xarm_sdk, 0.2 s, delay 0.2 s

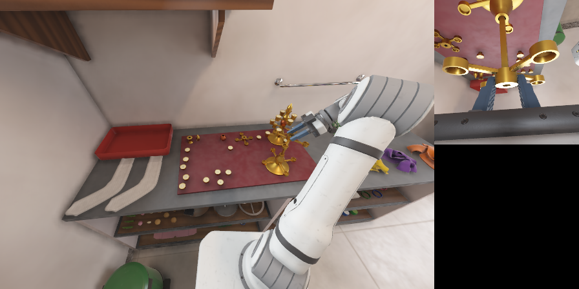R 524 -182 247, -1 71 -71, -100 -2 0, 33. Base. Camera 6 152 691, 71 2 -70, 3 -100 0
arm.set_servo_cartesian([524.4, -181.9, 247.1, 179.8, 45.1, -89.1])
arm.set_gripper_position(255)
base.move(0.0, 0.0, 0.0)

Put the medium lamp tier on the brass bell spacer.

arm.set_servo_cartesian([524.6, -182.9, 181.0, 179.8, 45.1, -89.2])
arm.set_gripper_position(1)
base.move(0.2, 0.0, 0.0)
